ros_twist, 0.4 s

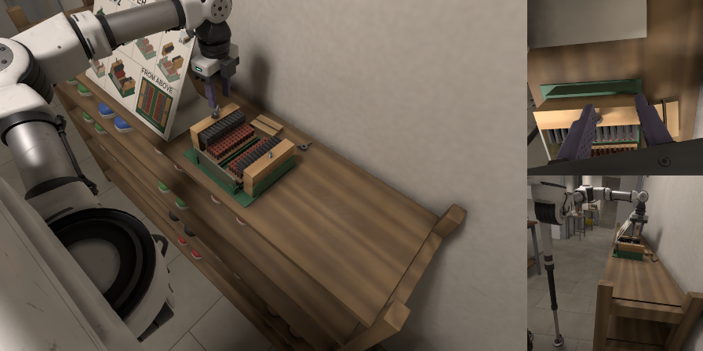R 671 294 112, 0 -1 -100, 99 13 0, 44. Base. Camera 265 -187 595, 48 38 -79, 66 -75 4

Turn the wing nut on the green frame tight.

twist: {linear: {x: -0.048, y: -0.070, z: 0.001}, angular: {x: 0.00, y: -0.01, z: 0.53}}
gripper: {position: 0.044}
cmd_vel: {linear: {x: 0.000, y: 0.000}, angular: {z: 0.000}}
